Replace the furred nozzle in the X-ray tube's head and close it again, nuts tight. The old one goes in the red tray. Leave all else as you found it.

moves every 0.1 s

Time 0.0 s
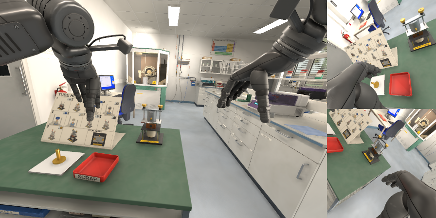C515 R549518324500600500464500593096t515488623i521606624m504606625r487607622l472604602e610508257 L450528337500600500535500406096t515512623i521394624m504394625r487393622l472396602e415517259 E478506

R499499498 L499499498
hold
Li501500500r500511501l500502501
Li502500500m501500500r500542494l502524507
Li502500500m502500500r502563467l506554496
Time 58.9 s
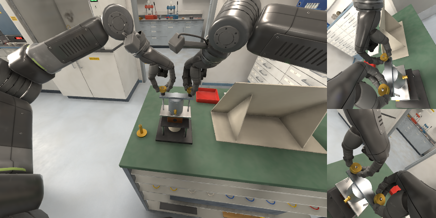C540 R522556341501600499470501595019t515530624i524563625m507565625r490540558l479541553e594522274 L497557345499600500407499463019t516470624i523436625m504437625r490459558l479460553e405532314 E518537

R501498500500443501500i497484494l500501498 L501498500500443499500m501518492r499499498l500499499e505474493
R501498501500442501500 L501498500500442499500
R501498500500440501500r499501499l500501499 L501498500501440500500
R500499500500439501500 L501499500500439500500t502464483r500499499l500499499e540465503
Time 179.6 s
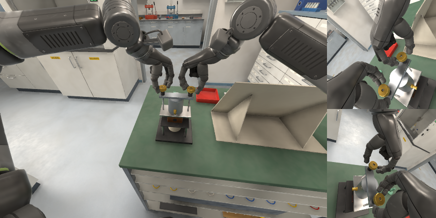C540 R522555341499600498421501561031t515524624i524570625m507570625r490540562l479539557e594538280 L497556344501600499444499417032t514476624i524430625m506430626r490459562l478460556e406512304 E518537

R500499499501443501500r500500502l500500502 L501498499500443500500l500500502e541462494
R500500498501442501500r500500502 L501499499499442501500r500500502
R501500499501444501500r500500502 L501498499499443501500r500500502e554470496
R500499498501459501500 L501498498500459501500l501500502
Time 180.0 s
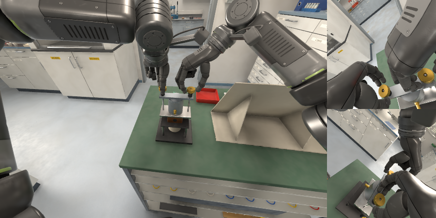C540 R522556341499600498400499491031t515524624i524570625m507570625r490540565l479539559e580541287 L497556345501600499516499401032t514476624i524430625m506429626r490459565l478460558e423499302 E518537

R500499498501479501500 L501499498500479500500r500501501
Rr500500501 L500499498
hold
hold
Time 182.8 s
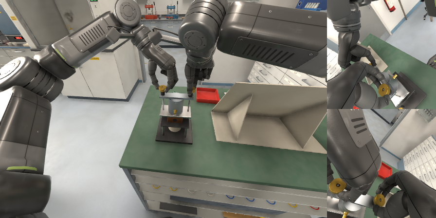C540 R522556341500600500542500591021t515527624i523562626m506563625r490542556l478542551e582519279 L498556344500600500410500545020t516471624i524435625m506436625r490457556l478459551e416535320 E518537

L500499498500518500500
Rr500501499
Rt502515496 Lt499485495i498509497m500511496
Rt502516496i499493498m500493497
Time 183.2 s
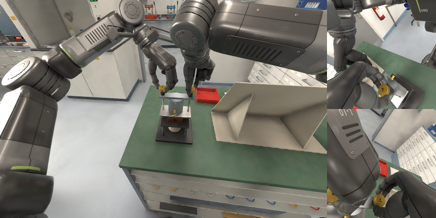C540 R522555341500600500549500587021t515526624i524562625m506563625r490543556l478542551e578517279 L497555344500600499415501552020t515471624i524435625m506436626r490457556l478459551e419536321 E518537

R501498498500499500500t501508498i499496499m500496499 L500499499501498501500t499492498i499505499m500505498
R501499498500497500500t499500500i499500500m500499500 L500499499501496501500t501500500i501500500m499500500
R501499498500493500500t500499500i500501500m500501500 L500499499501492501500t500501500i500499500m500499500
R501499498500488500500t500498500i500501500m500502500 L500499499501487501500t500501500i500499500m500499500
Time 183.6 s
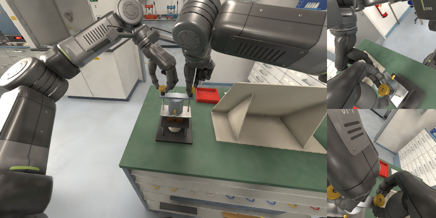C540 R522555341500600500543500590025t515525625i524564626m506565626r490543556l478542551e579518279 L497555344500600500411500546024t515473624i525434626m506434626r490457556l478459551e418536321 E518537

R500499498500477500500t500498500i500502500m500502500 L501499499501476501500t500502500i500498500m500499500
R500499498500462500500t500497500i500502500m500503500e530514493 L501499499500460501500t500503500i500498500m500498499
R500499498500450501500i500506500m500505500r500498504l500499503 L501499498500448500500t500504500i499496500m500496499r500502504l500500502
R501499498500445501500t500499500r500499504 L501498498501443499500l500501503
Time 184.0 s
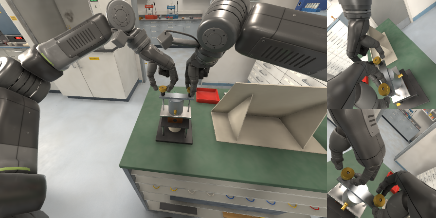C540 R522556341500600499493501600032t515522625i524568626m506569626r490541558l478541552e589523277 L497556345499600500400499494031t515476624i524430626m506431625r490458558l478459552e409534316 E518537

R501499499500445501500t500501500r500498507l501498506 L501498498501443499500i499499500r500502507l501502506e481480482
R502499500500445500500l500499503 L501498498500442500500
R502499500500445500500r500500504l500500503 L501499498500442500500l500500503
R501499499501445501500r500500502l500500502 L502499498500443500500r500500502l500500502
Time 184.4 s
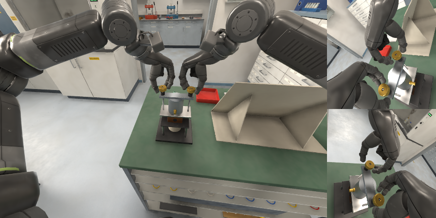C540 R522555341501600499435501576033t515523625i524570626m506571626r490540563l478540557e595534278 L497556344499600500425499433033t515477624i523430626m506429625r490459563l478461557e405525311 E518537

R500500499501445501500r500500502e483519515 L501498499501443499500r500500502e525469499
R501500499500445500500r500500502 L501498499501442499500r500500502
R500499498500445500500l500500501 L501498499500442500500l501500501e543467502
R500499498500444500500 L501499499500442500500r500500501
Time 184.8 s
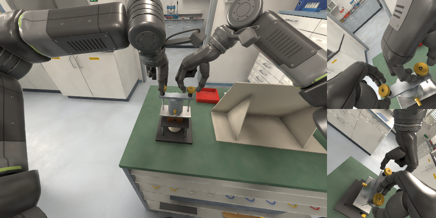C540 R522555341500600499400500505033t515523625i524571626m506571626r490540566l478540559e586540284 L497556344500600500501500400033t515477624i523430626m506429625r490459565l479461559e416514311 E518537

R500499498501455501500 L501498499500454501500
R500499498501475500500l501499501 L501499498500473501500
R501498498501492500500 L500499498
hold
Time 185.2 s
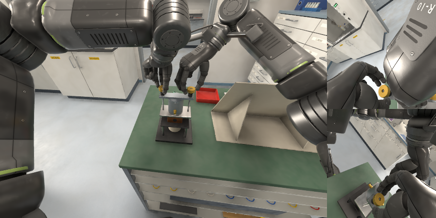C540 R522555341500600500404500473033t515523625i524571626m506571626r490540566l479539560e575539288 L497555344499600500534500406033t515477624i523430626m506429625r490459566l479461559e427509311 E518537

hold
Rt500503500i500496500m500497500 Lt500498500i500504500m500503500
Rt500506500i500494500m500494500 Lt500496500i500506500m500505500
Ri500493500 Lt500496500i500506500
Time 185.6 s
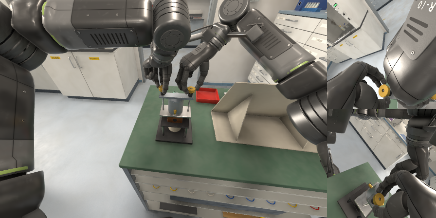C540 R522555341500600500404500474025t515526625i524566626m506566626r490540566l479539560e575539288 L497555344499600500534500406027t515475624i523434626m506433625r490459566l479461559e427509312 E518537

R500499499t500505500i500493500m500494500 Lt500496500i500506500m500505500
Rt500500499i500499500m500494500 Lt500501500i500506500m500505500
Rt500502499i500496499m500499499 Li500501499m500505500
Rt501510498i499494498m500497498r500500499l500500499 Lm500502500
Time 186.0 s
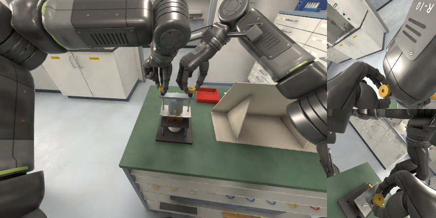C540 R522555341500600500404500474023t515526624i524564626m506563626r490540566l479539560e574539288 L497555345499600500534500406024t515476624i524436626m506437626r490459566l479461559e427509312 E518537

Rt501516496i499491497m500495497r500500497l500500497 Lt501491499i499506499m500501499
Rt501518495i498491497m500494497l501500497 Lt501486497i499510498m500504497r500500497l500500498
Ri498490497r500500497 Lm500505497
R500499499500503500500r500500497l501501497 L501499498500504500500t501488497i499510497m500506498r500500497l501500497
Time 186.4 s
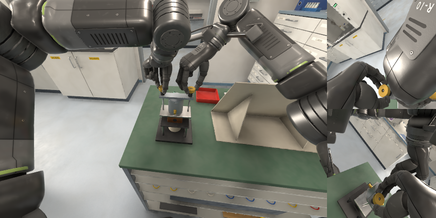C540 R522555341500600500403500474020t515528624i524564626m506563625r490540563l480539557e574539288 L497555344499600500533500406021t515473624i524438626m506437625r490459563l479461557e427509312 E518537

R501499499500521500500m500494498 L501499498500523500500t501488497r500500497e479507498
R501499499500542499500r500500497l500500498e542504485 L501499498500544499500l501500498
R501499499500556500500t502518495i498489497m499493498r499500497l500500498 L500499498500558499500t502486497i498510497m500507498r500500497l500500498
R500499499500559500500l500500498 L500499498500561500500t502485496i498511496m500507497l500500498
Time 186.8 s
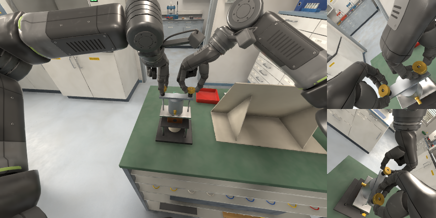C540 R522556341501600500404501528020t515528624i524564626m506563625r490540559l479540553e587540284 L497556345500600500477500403020t515473624i525437626m506437625r491460560l479460555e415515311 E518537

R500499499501558501500r500501497l500501498e532485479 L500499498500561500500t502483496i497513496m500508497r500500497l500500498e462533497
R500499499501557501500r500501498 L500499498500560500500l500499498
R500499498501556501500 L500499498500559499500r499499498l500499498
R500499499500557501500r500501499l500501499 L500499499500559499500e497535512
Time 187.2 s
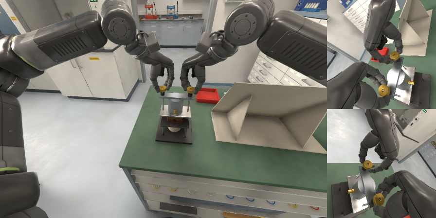C540 R522556341501600500448500586020t514528624i524563626m506562625r490541557l479541552e596532277 L497556344499600500415499447020t515472625i524437626m506437625r490459558l479460552e404526311 E518537

R500499499500558500500 L499499499500560499500
R499499499500558500500e473468502 L499499499500561500500t502484495r500499499l500499499
R499499499500558500500r499501499 L499499499499562500500
R499499499500558500500e456473508 L499499499499561500500
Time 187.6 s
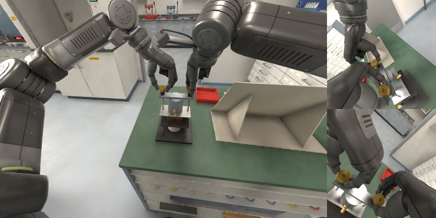C540 R522556341500600500523500597020t513527624i524563626m506562625r490542556l478541551e587520277 L497555345499600501403499525020t515472624i524437626m506437625r490458557l478459551e411535318 E518537

R500499499500542500500 L499499499499544499500r500499499
R499499499500521499500 L499499499500521500500
L499499499500506500500
Rt505519494r500501500
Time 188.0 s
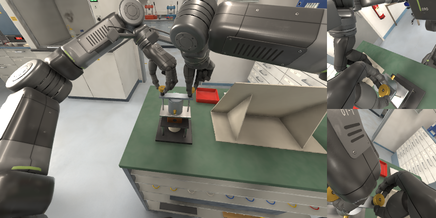C540 R522556341501600501548499587020t513527624i524562626m506563625r490542556l478541551e578516279 L498556345501600500414500552020t515472624i524437626m506437625r490458556l478458551e419537322 E518537

hold
Rt503512497i499495498m500496498 L499499499500499501500t501490497i499508497m500505498
R499499499500498501500t500502500i500499500m500499500r500499500 L499499499500497501500t500498500i500501500m500501500
R499499499499494501500t500499500i500501500m500501500 L499499499500493501500t500501500i500499500m500499500
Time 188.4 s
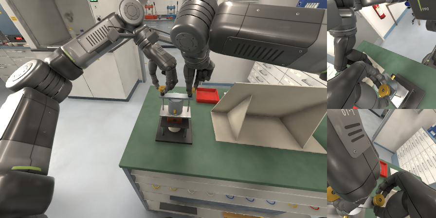C540 R522556341501600501548499588021t513526624i524563626m506563625r490543556l478541551e578516279 L498556344500600500414500551021t515473624i525437626m506437625r490458556l478458551e419537322 E518537

R499499499499489500500t500499500i500502500m500502500 L499499499500488501500t500501500i499498500m500499500
R500500499499479500500t500499500i500502500m500502500 L499499499500478501500t500502500i499498500m500498500
R500499498500465500500t500498500i500503500m500503500 L500499499500463500500t500503500i500498500m500498500
R501499498500452500500t501495500i500507500m500506500r500499502l500499501 L500499499500450500500t500505500i500493499m500495499r500501502l500501501e468489482
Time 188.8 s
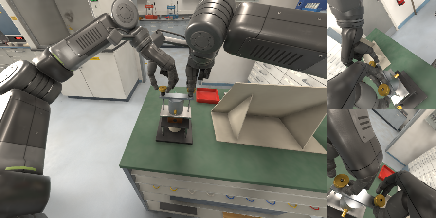C540 R522556341501600500515500599028t512524625i524566626m506566625r490542556l478541551e585519278 L497556344499600500402499518028t515476624i524432627m506432626r490458556l478459551e414537319 E518537

R502499498500446500500t502496500i500506500r500499504l500499503 L501499499501443500500t500502500m500495499r500501504l500501503
R502499498500445501500t502499500i500503500l501497504e527529497 L501498498501442500500i499496499m500496499l501503504
R501499499500445501500t502502500m501501500r500499506l501499505 L502498498501442499500i499500500m500499500r500501506l501501505
R501499499500445501500 L501498498500443499500i500502500m500501500
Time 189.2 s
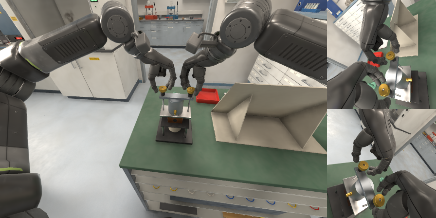C540 R522556341501600500453500588034t514521625i524570626m506571626r490540561l479539555e595530276 L497556345499600500412499452034t515477624i523428626m506428625r490459561l479461555e405530313 E518537

R501500499500445500500r500500504l500500502 L501499498500442499500r500501505l500500503
R501499499500445500500r500500502l500500502 L501499499500442500500r500500502e523470500
R501499499500445500500r500500502 L501499499501442500500r500500502l500500502
R501499499500444500500l500500502 L501498499501442500500
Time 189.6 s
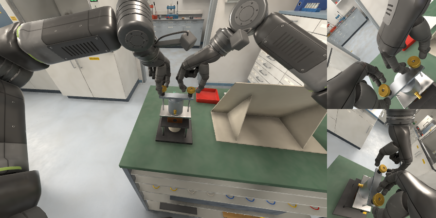C540 R522556341501600499406501535033t515523625i524570626m507571626r490540565l478539558e590539282 L497556345500600500470500405033t515477624i524429626m506429625r490460565l479461558e412519312 E518537

R500499499501444500500 L501498499500442500500e547471504
R500499498501452501500 L501498499500450500500
R500499498500471501500 L501499498500469501500
R501499498500489500500
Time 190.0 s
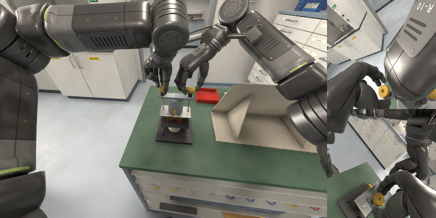C540 R522556341499600499404499474033t515523625i524570626m507571626r490540566l478539559e575539288 L497556344500600500533501406033t515477624i524429626m506429625r490460566l479461559e427511313 E518537

hold
hold
Rt500503500i500497500m500498500 Lt500498500i500503500m500501500
Rt500506500i500494500m500494500 Lt500495500i500506500m500504500
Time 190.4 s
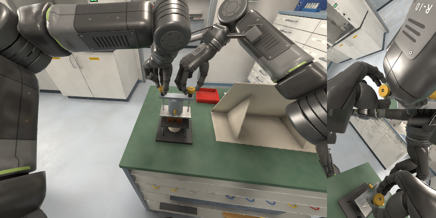C540 R522556341500600500404500473030t515524625i524569626m507570626r490540566l478539559e574539288 L497556344499600500534500406031t515476624i524431626m506430625r490460566l479461559e427511313 E518537

Ri500494500 Li500506500m500504500
Rt500505500i500493500m500494500 Lt500495500i500506500m500504500
Rt500500499i499498500m500494500 Lt500501500i500506500m500504500
Rt500503499i499497499m500498499 Li500501500m500504501
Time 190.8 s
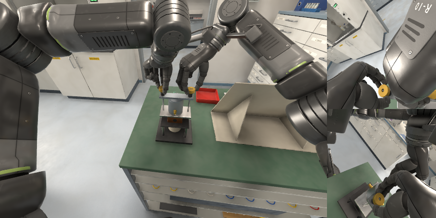C540 R522556341500600500404500474023t515526625i524565626m507564626r490540566l478539559e574539288 L497556345499600500533500406025t515475625i524436626m506435625r490460566l479461559e427511313 E518537

Rt501511497i499494498m499497498r500500499l501500499 L500499499m500505500
Rt501516496i499492497m499496497r500500497l501500497 Lt500495499i499504499m500500499
Ri499493498 Lt501488498i499508498m500502498r500500498l500500499
Ri499492498r500500497l501500497 Lt501485497i499509498m500504498r500500497l501500497
